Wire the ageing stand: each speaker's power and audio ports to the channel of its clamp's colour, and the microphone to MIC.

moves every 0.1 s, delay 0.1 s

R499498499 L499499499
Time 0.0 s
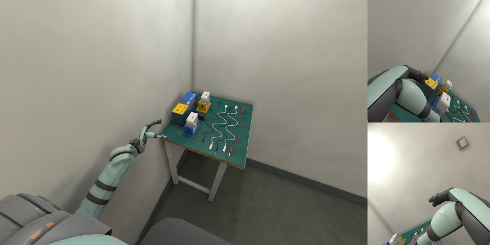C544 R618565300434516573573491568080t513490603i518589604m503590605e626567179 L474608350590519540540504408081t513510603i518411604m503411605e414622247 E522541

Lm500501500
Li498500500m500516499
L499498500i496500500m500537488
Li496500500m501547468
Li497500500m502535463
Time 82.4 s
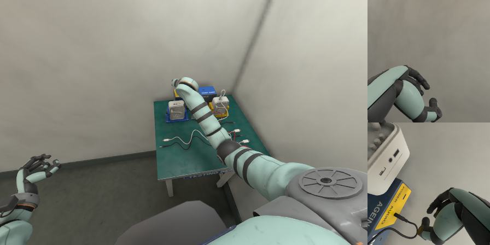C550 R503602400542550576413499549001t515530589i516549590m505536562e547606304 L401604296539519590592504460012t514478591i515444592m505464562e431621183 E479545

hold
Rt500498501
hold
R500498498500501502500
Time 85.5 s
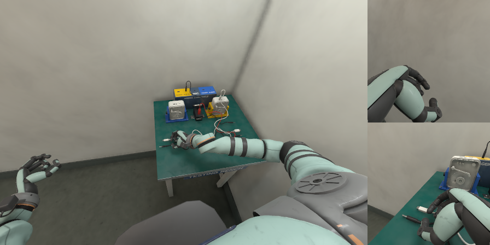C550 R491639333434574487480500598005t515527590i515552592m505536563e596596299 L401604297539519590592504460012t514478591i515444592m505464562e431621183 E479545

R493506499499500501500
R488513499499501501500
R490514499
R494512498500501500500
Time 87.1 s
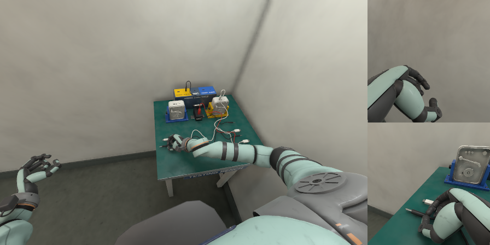C550 R486647333433573487481500598000t516531591i516546592m505536562e591603297 L401604297539519590592504460012t514478591i515444592m505464562e431622183 E479545

Rt500507496i501493496m500500498
Rt500511493i502489493m500500497
Rt501513493i503488493
Rm500500497
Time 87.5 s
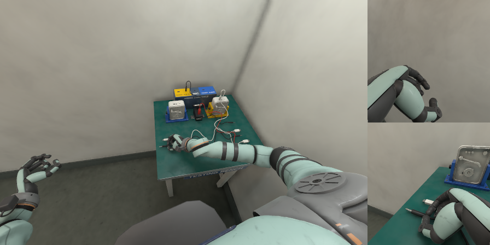C550 R486647333433573487481500598000t516531591i516546591m505536560e591603297 L401604297539519590592504460012t514478591i515444592m505464562e431622183 E479545

Rm500500497
hold
Rm500500497
hold
R501501498t501515491i503486491m500500497
R501497498t502517489i504483489
R501491498t502518488i504483488m500501498
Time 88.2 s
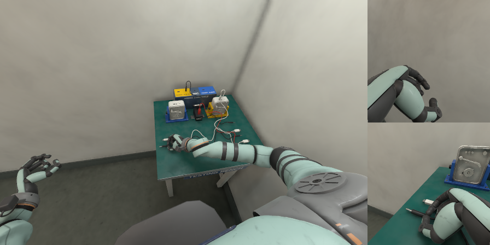C550 R486647333433573487481500598000t515532591i516546592m506536555e591603297 L401604297539519590592504460012t514478591i515444592m505464562e431622183 E479545

R500480499t502516490i504484489
R500471499t501512493i502488492m500501499
R500464500t501508496i502491495m500501499e505483513
R500459500e505480516
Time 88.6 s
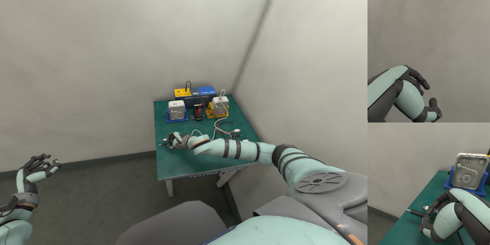C550 R486639333433573487481500598000t515533591i516546592m505537553e592600299 L401604296539519590592504460012t514478591i515444592m505464562e431621183 E479545

R501461499t501509495i502490494e504482514
R501467499e503485512
R500472499i502491494e501487509
R500478500e500489507
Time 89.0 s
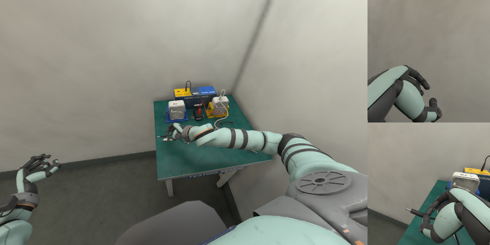C550 R487621333433573487481500598000t515532591i515545592m505538552e594591306 L401604296539519590592504460012t514478591i515444592m505464562e431621183 E479545

R500487499
hold
hold
hold
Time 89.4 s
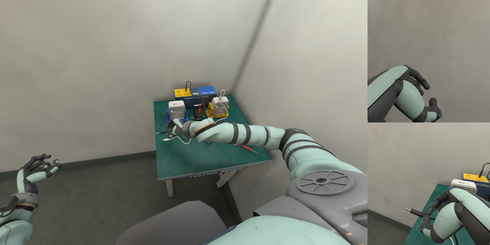C550 R486618333433573487481500598000t515532591i516545592m505538552e594589307 L401604297539519590592504460012t514478591i515444592m505464562e431621183 E479545

hold
R500499500
R502497504501500498500
R507491515502500494500e499493506
R514484529504500488500e498487510
R522474541507498480500e496480515
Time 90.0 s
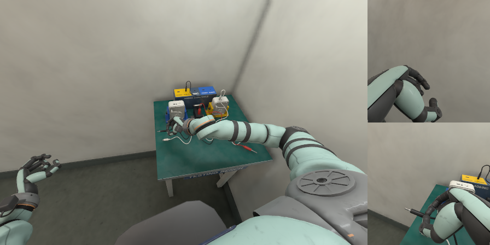C550 R488616337436576488481500598000t515532591i516545592m505538552e594588308 L401604297539519590592504460012t514478591i515444592m505464562e431621183 E479545

R532461549511495472500e493475518
R539450548514491466500t501511494i502489493e491473519
R543441540516488464500t501513493i502488492e491473517
R544435530517485466500t502514491i503486490e495475513
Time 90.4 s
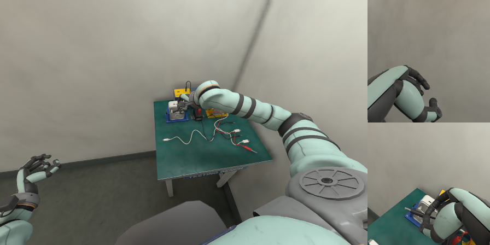C550 R502601357472596498472494596000t515532591i516545592m505538552e592577315 L401604296539519590592504460012t514478591i515444592m505464562e431621183 E479545

R541439520516485472500t502516490i503484489e499481508
R530455511512489481500t502517488i504483487e500489504
R516476504507495490500t502518487i504482486e501495501
R505491501e499498501
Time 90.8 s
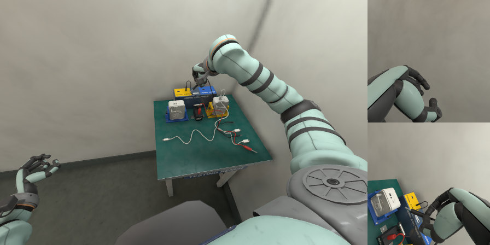C550 R520577368510598519449489586000t515533591i516545593m505538552e591569319 L401604296539519590592504460012t514478591i515444592m505464562e431621183 E479545

hold
R500499499500500499500t502517488i504483487
Rt502513492i503487491
Rt501509495i502490494
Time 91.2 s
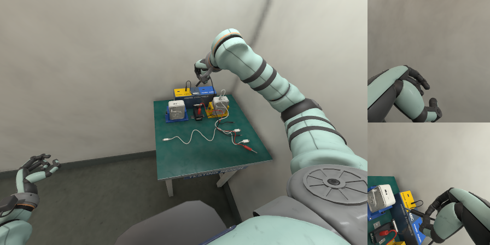C550 R522575368513597521448489585000t515533591i516545593m505538552e591568319 L401604296539519590592504460012t514478591i515444592m505464562e431621182 E479545

hold
R500499499
R499499504501498499500
R498498512502495496500
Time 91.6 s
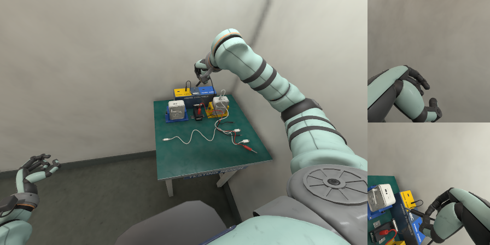C550 R522575369514597521448489584000t515532591i516545593m505538552e591568319 L401604296539519590592504460012t514478591i515444592m505464562e431621183 E479545

R499498520504492493500e488506504
R501499529506490491500e485511504
R504501536508488489500t501511494i502489493e483512504
R508505541510487487500t501513492i502487491e483517502
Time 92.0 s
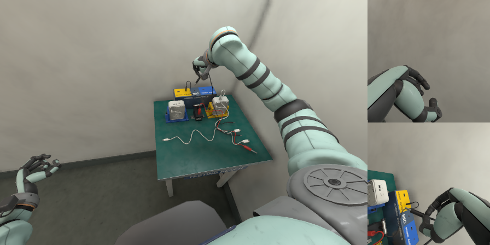C550 R522575378520594528438490578000t515532591i516545593m505538552e586571321 L401604296539519590592504460012t514478591i515444592m505464562e431621183 E479545

R514509545512487487500t502515491i503486490e484521499
R520516546514488487500t502516489i503484488e486525495
R525522544515490486500t502518488i503483487e487528491
R529528540515491487500t503518487i504482486e488530489
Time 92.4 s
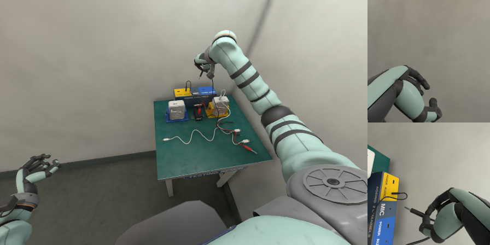C550 R528580398530583547422493562000t515533591i516545593m505538552e580579320 L401604296539519590592504460012t514478591i515444592m505464562e431621182 E479545

R530532533514493489500e490530487
R529533526513495490500e491527486
R525530519511496491500e492522487
R519524511508497494500e494517489
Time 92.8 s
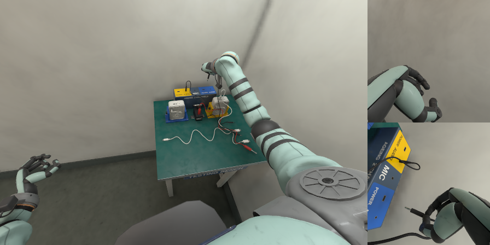C550 R542595416537564567414496551000t515533591i516545593m505538552e574593314 L401604296539519590592504460012t514478591i515444592m505464562e431621182 E479545

R512516505505499496500e496512493
R506507501503500498500e498506497
Rt503516489i504484488
Rt502512493i503487492
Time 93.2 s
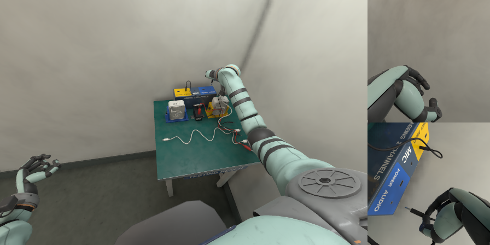C550 R546601418539558572413497549000t515533591i516545593m505538552e573596311 L401604296539519590592504460012t514478591i515444592m505464562e431621182 E479545

R500498499t501509495i502490494
hold
hold
hold
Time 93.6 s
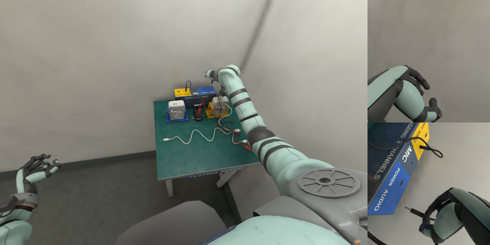C550 R546601419539558572413497549000t515532591i516545593m505538552e573596312 L401604296539519590592504460012t514478591i515444592m505464562e431621182 E479545

hold
hold
hold
hold
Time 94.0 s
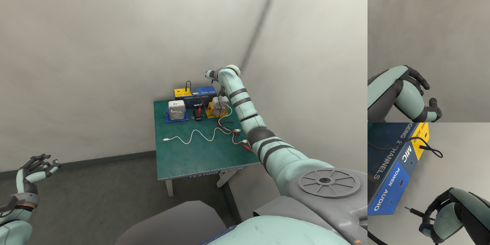C550 R546601419539558572413497549000t515532591i516545593m505538552e573596312 L401604296539519590592504460012t514478591i515444592m505464562e431621182 E479545

hold
hold
hold
hold
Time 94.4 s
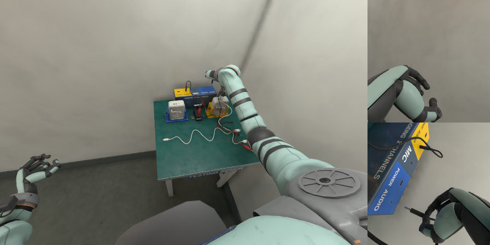C550 R546601419539558572413497549000t515532591i516545593m505538552e573596312 L401604296539519590592504460012t514478591i515444592m505464562e431621182 E479545

hold
hold
hold
hold
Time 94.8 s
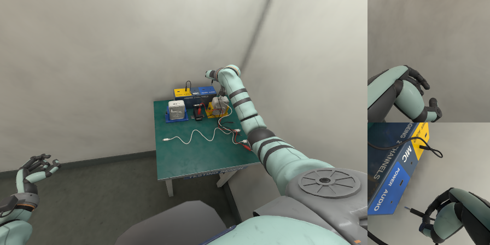C550 R546601419539558572413497549000t515532591i516545593m505538552e573596312 L401604296539519590592504460012t514478591i515444592m505464562e431621182 E479545

hold
R500505499501500500500
R500512499
R500513499502500500500
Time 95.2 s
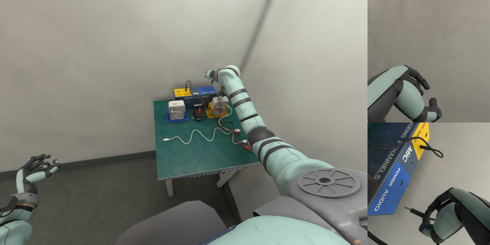C550 R546602419539557572413497549000t515532591i516545593m505538552e573597311 L401604296539519590592504460012t514478591i515444592m505464562e431621182 E479545

R500510499
R500504499
R500500498
hold
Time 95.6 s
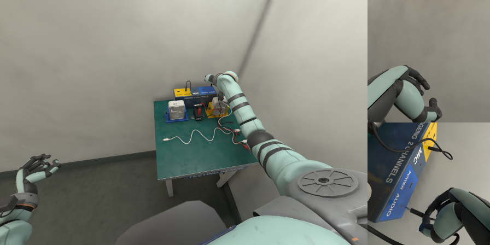C550 R546607419539556573413496549000t515532591i516545593m505538552e573599310 L401604296539519590592504460012t514478591i515444592m505464562e431621182 E479545

R500498499
hold
R501500499500501500500
R501501500
R500501500
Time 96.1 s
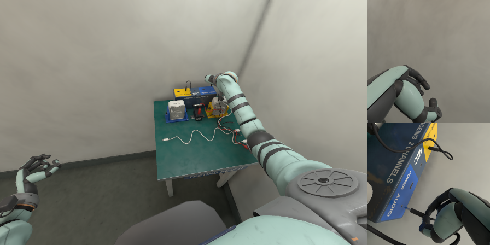C550 R547608419539556573413496550000t515532591i516545593m505538552e573599310 L401604296539519590592504460012t514478591i515444592m505464562e431621182 E479545

R499501499
R499503497
R499503496
R500502497
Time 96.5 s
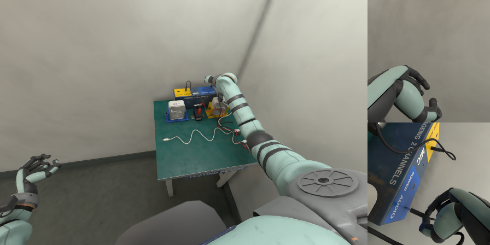C550 R546609418539556573413496550000t515532591i516545593m505538552e573600309 L401604296539519590592504460012t514478591i515444592m505464562e431621182 E479545

hold
Rt501511493i502489492
Rt502513492i503487491
Rt502515491i503486490
